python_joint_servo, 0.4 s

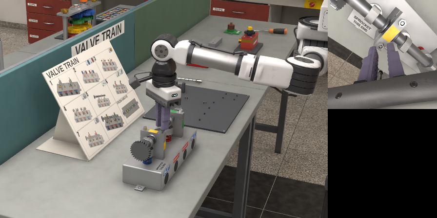R joints -93 95 83 87 -95 -97 133, 605 428 1028, 0 0 -100, 79 -61 0, 16. Torso joints 684. Base. Camera 146 1753 1671, 30 -87 -39, -94 -34 3
arm.servo_j([-1.631, 1.663, 1.445, 1.526, -1.659, -1.702, 2.326])
arm.gripper.move(0.016)
torso.move(0.684)
base.move(0.000, 0.000, 0.000)

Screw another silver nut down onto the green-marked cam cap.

arm.servo_j([-1.634, 1.705, 1.415, 1.737, -1.733, -1.703, 1.995])
arm.gripper.move(0.021)
